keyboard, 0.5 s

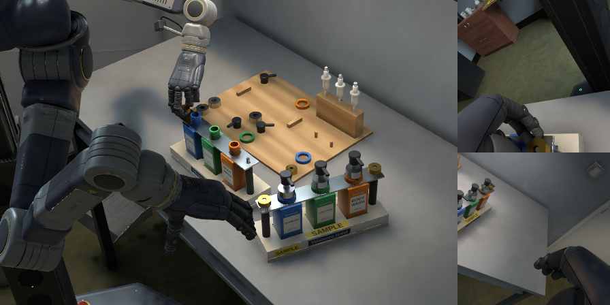R -90 775 763, 0 100 0, 92 0 38, 96, tips 15 -12 123, 21 106 124, 4 106 125, -13 107 122, -28 104 102. L -184 1015 1445, 0 100 0, 38 0 92, 25, tips 15 -27 124, 24 -67 125, 6 -67 125, -10 -40 66, -21 -39 59. Base. Camera 1160, -5 63 78, 100 7 0

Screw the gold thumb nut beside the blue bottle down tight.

L> a1 e17 x20 thumb 1 -14 -4 index -1 7 -2 middle 0 6 -2 ring 0 0 -3 little 0 0 -2
